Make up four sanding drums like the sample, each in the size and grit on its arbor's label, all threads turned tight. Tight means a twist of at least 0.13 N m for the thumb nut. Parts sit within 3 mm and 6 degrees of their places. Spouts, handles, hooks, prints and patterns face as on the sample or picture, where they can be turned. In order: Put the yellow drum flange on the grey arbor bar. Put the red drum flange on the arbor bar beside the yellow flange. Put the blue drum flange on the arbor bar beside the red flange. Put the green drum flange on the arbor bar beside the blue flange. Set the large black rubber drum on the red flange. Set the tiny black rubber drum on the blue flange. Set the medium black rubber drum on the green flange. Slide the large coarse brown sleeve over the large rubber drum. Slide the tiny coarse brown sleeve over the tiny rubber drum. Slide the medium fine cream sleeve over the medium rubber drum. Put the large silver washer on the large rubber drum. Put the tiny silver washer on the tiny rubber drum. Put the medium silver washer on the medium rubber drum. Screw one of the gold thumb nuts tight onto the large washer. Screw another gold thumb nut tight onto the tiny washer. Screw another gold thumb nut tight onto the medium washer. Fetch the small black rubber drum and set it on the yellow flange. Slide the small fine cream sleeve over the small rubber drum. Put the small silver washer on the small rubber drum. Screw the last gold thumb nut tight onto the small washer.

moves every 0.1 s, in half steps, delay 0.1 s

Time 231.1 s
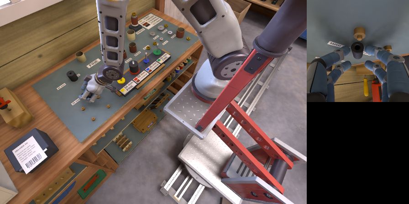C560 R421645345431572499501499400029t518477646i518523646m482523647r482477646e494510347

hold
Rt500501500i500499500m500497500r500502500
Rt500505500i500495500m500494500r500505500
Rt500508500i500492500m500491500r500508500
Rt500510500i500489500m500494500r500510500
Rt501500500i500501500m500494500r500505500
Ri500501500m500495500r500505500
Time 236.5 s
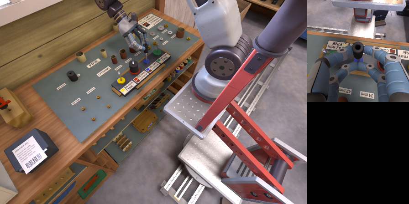C560 R488622402562569462448500415017t519484647i518517647m482505643r482494643e505511389

R500504500
hold
hold
R500512500
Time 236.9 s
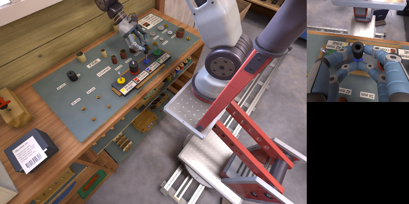C560 R488623402562569462448500415018t519484647i518517647m482505643r482494643e504512389

R500524500
R500538500
R500544500
R500544500
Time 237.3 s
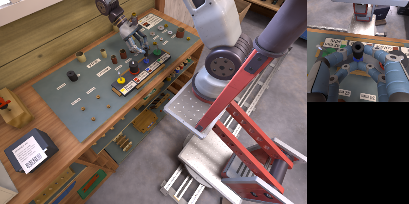C560 R488629402562569462448500415018t519484647i518518647m482505643r482494643e502514391

R500538500500500500500
R500528500
R500518500
R500508500
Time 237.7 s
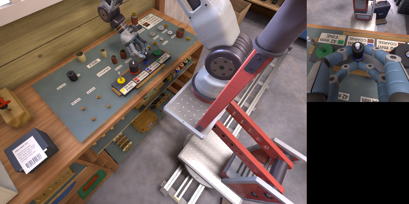C560 R488636402562569462448500415018t519484647i518518647m482505643r482494643e499519393

R500504500
R500502500
hold
hold
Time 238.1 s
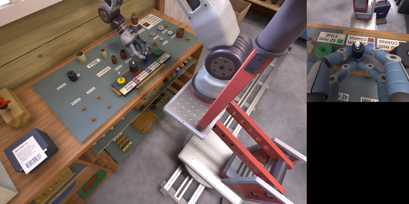C560 R488637402562569462448500415019t519483647i518518647m482506644r482494644e498520393

Rt500508497i500489497m500495498r500505498
Rt500501500i500499500m500499500r500501500
Rt500499500i500501500m500501500r500499500
hold
Rt500499499i500500499m500501499r500499499
Ri500501500
Rt500495499i500505499m500505500r500495500
Rt500492500i500508500m500513502r500488502
Rt500494500i500505500m500514503r500487503
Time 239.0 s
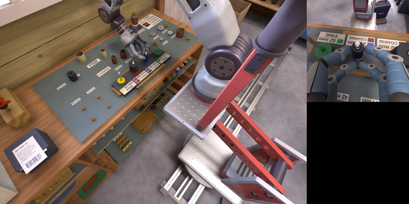C560 R488637402562569462448500415027t519479646i518522647m482509643r482490643e498520393

Rt500499500i500502500m500511502r500489502
Ri500498500
Rm500503501r500497501
Rm500502501r500498501
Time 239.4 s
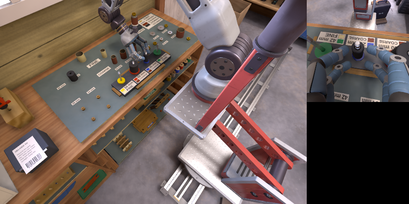C560 R488637402562569462448500415033t519476646i518524647m482522646r482477646e498520393

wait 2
R500484500t500496500i500504500m500504500r500496500
R499466498t500493500i500507500m500508500r500493500
R492446494t500490500i500510500m500511500r500490500
R479438484500498503500t500489500i500512500m500512500r500489500
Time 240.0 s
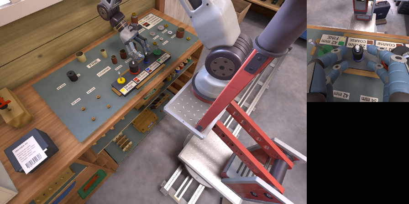C560 R488632402562569462448500415041t519471646i518528647m482528647r482472647e500518392

R456438464503492510500t500489500i500512500m500512500r500488500
R433446446510484518500t500489500i500512500m500512500r500488500
R421454436513474528500t500492500i500509500r500491500
R420460434513466534500
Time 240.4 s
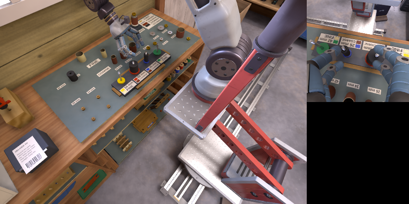C560 R477620393558576471455500411068t519458646i518542647m482542647r482458647e503510382

R420464434509468532500
R419466435505474525500
R417466437503478521500
R419468435503478521500
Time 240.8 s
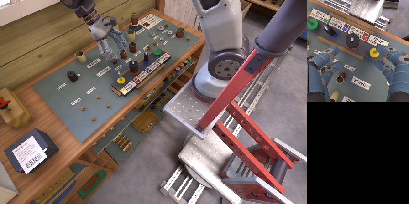C560 R459613380545589488476498403074t519455646i518545647m482545647r482455647e505503368

R419468435503480521500
R419468435503482521500
R420468437501484523500
R420468437500484521500
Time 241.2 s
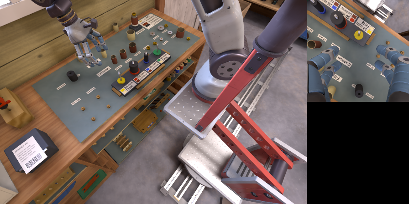C560 R441606367532595495491498400075t519455646i518545647m482545647r482455647e504502359

R420468437500484521500
R419470435500484521500
R420470437498486523500
R420470437498486523500
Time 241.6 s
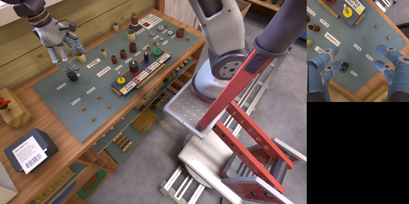C560 R424599353517598498503498400075t519455646i518545647m482545647r482455647e502504352

R420468437498488523500
R420468437497488521500
R420468437497488521500
R420470437497488524500
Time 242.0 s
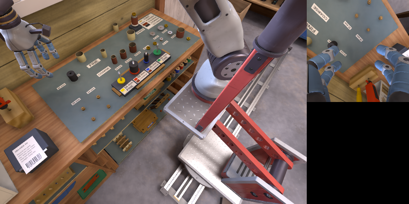C560 R406592340502600498513497401075t519455646i518545647m482545647r482455647e497507346

R420470437497490524500
R418470438495490522500
R418470438495490522500
R421472438497490524500
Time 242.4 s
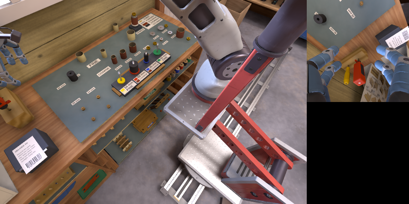C560 R388586327486599495521498402075t519455646i518545647m482545647r482455647e491513341

R427474442497492524500
R433482449496492520500
R447488459496494517500
R461496470498496513500
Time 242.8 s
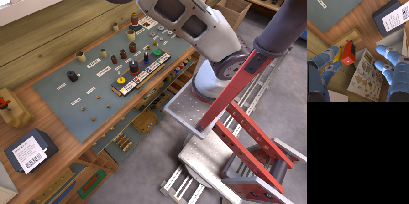C560 R373581315472596491527499404075t519455646i518545647m482545647r482455647e484522336

R476498481498498507500
R487506490
hold
hold
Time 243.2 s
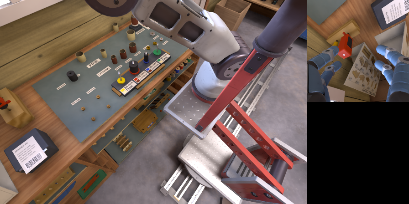C560 R368581311468594490529499404075t519455646i518545647m482545647r482455647e481527334

hold
R502504487495512497500
R506508474488526492500
R512514453480544488500
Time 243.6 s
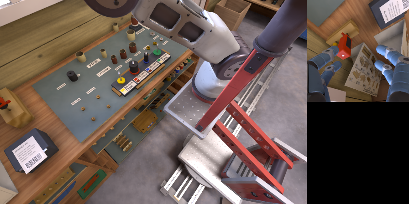C560 R368582309469594489523496403075t519455646i518545647m482545647r482455647e481527333

R516516439473560484500
R519518426469568479500
R517520425468572478500
R517520430469568479500
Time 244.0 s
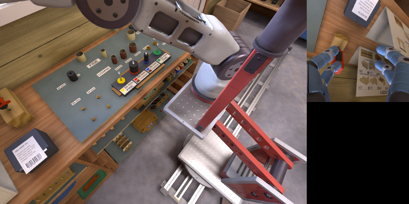C560 R372585296475595483478477405075t519455646i518545647m482545647r482455647e480530329

R515516440472558482500
R512512456478544487500
R508508469485530492500
R504504483492516497500
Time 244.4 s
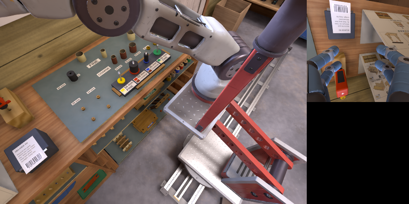C560 R375589284478594475441467426075t519455646i518545647m482545647r482455647e480531325

hold
hold
hold
R503506516t500502500i500498500m500499500r500501500
R507514533502498499500t500506500i500495500m500495500r500505500
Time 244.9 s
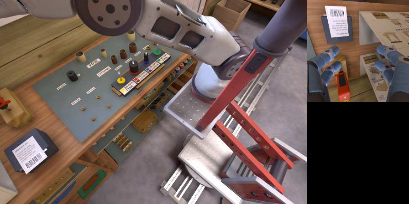C560 R375589283478594474437466430075t519455646i518545647m482545647r482455647e480531324

R510522555506492498500t500509500i500492500m500492500r500508500
R514532569512484495500t500511500i500489500m500489500r500511500
R519538587516474497500t500511500i500488500m500488500r500512500
R522542597519466497500t500511500i500488500m500488500r500512500
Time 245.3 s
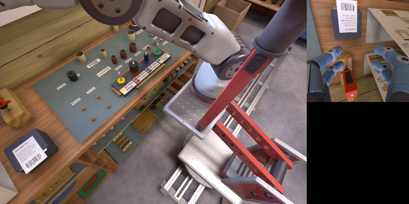C560 R378595296481596478443471423055t519465647i518536647m482536647r482464647e482526331

R523544601519464497500t500502499i500497499m500497499r500503499
R522544600517464496500t500507499i500490498m500490498r500510498
R522544600516464497500t500502500i500498500m500498500r500503500
R522546602514466498500t500501500i500498500m500498500r500502500
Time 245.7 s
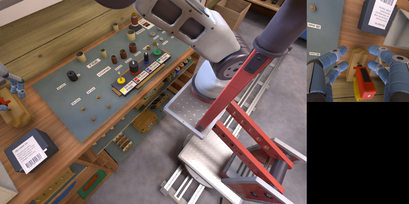C560 R382603314487598485462481409041t519472646i518528646m482528646r482472646e482524337

R523544601513466497500t500506499i500491498m500491498r500509498
R522544600512464495500t499500500i500499500m500499500r500501500
R523544601512464495500t500505499i500493498m500493498r500508498
R522546602510466497500t500498501i500504501m500503501r500496501
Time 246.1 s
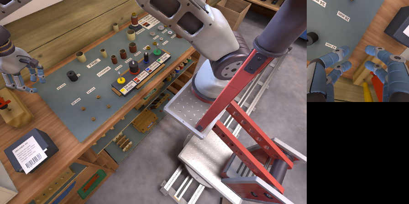C560 R387612336493599491487490401028t519477645i518521645m482521645r482479645e482523345

R522546602510464497500i500503501m500503501
R522546600509464495500
R521544590507468496500r500498501
R518542579507470496500
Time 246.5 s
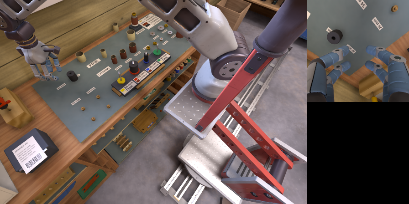C560 R392622358497600496513496401033t519476646i518524646m482524646r482476646e481524354

R513536562505476496500
R509530545503484497500
R505520525502490499500
R503512510502496499500
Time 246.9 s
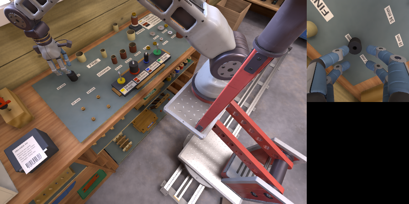C560 R395630372500600499530499405033t519475646i518524646m482524646r482475647e480527360

R500506503
hold
hold
hold
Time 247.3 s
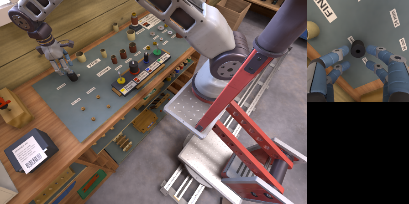C560 R396632373501600499532499405033t519475646i518524646m482525646r482475647e480528361

hold
R500510500
R499524498
R499536498
R500538500
R501536502
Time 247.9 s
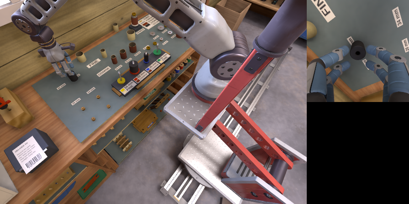C560 R396636373501600499532499405033t519475646i518524646m482525646r482475647e478530361

R500530500
R502520499
R500514500
hold
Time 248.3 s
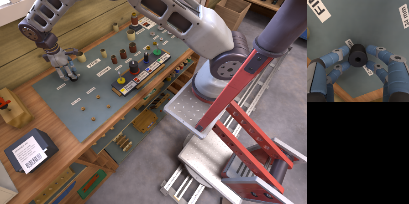C560 R396642373501600499532499405033t519475646i518524646m482525646r482475647e476533361

R500502500
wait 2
Rt500501500i500499500m500499500r500502500
Rt500505500i500496500m500496500r500505500
Rt500508500i500492500m500492500r500509500
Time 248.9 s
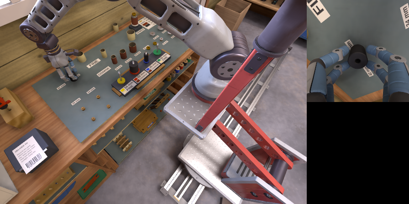C560 R396643373501600499532499405033t519476646i518524646m482524646r482476647e476533361

Rt500510500i500490500m500490500r500507500
Rt500505500i500496500m500496500r500505500
Rt500502499i500498499m500497499r500504499
Rt500506497i500490496m500490496r500512495
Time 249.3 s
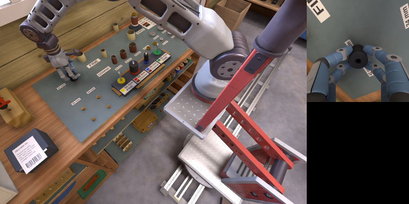C560 R396643373501600499532499405020t519483647i518519647m482519647r482481647e476533361

Rt500511495i500483493m500482493r500519492
R500498500t500513494i500481492m500480491r500520491
R504488502m500481492r500519492
R510478505500502500500i500483493
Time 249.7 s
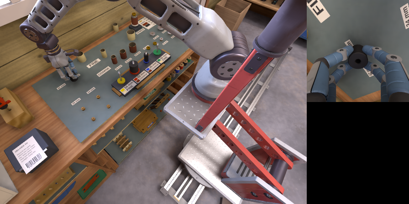C560 R396643373501600499532499405016t519484646i518516646m482517646r482484646e476533361

R530468514500506500500t499511496m500483493
R552464521500510500500
R578464530500518500500
R595470537500526500500
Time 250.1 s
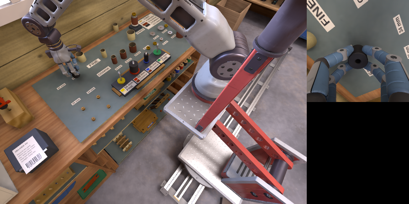C560 R402637375500600499528499404015t519485645i518516645m482516645r482484646e481526362

R603470541500530500500
R604474542499530498500
R604476542500530497500
R604478542500528497500
